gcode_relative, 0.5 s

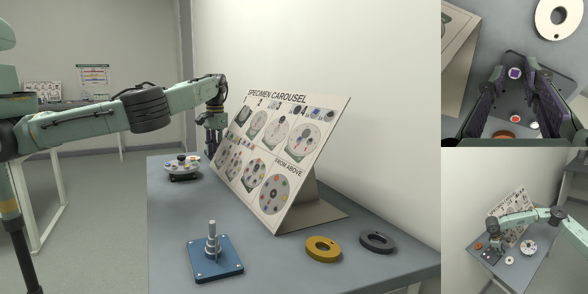R 786 126 33, 0 1 -100, -43 90 1, 27. Base. Camera 548 -728 308, 28 92 -28, 96 -29 -1

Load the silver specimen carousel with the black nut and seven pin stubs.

G91 G1 X0.0 Y-0.1 Z-0.3 A0.0 B0.0 C0.0 S9.1
